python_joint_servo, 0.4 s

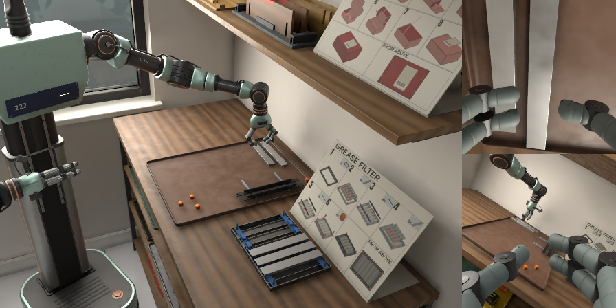R joints -12 13 122 99 -80 -13, 356 -43 254, 6 100 -1, 84 -4 53, 18, tips 0 -18 146, 12 17 147, -12 17 147. L joints 18 59 46 52 -79 34, 393 736 52, 3 8 -100, -34 -94 -9, 33, tips 0 26 129, 12 -25 131, -12 -24 130. Torso joints 803. Base. Camera 1417 -427 974, -61 59 -53, 68 73 2
right.servo_j([-0.209, 0.225, 2.131, 1.730, -1.398, -0.220])
right.gripper.move(0.018)
right.move_thumb(0.000, -0.018, 0.146)
right.move_index(0.012, 0.017, 0.147)
right.move_middle(-0.012, 0.017, 0.147)
left.servo_j([0.308, 1.024, 0.808, 0.915, -1.374, 0.590])
left.gripper.move(0.033)
left.move_thumb(0.000, 0.026, 0.129)
left.move_index(0.012, -0.025, 0.131)
left.move_middle(-0.012, -0.024, 0.130)
torso.move(0.803)
base.move(0.000, 0.000, 0.000)

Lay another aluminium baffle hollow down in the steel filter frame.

right.servo_j([-0.211, 0.225, 2.132, 1.730, -1.398, -0.220])
right.move_thumb(0.000, -0.017, 0.146)
left.servo_j([0.388, 0.941, 0.653, 0.823, -1.286, 0.516])
left.gripper.move(0.032)
left.move_thumb(0.000, 0.025, 0.129)
left.move_middle(-0.012, -0.024, 0.131)
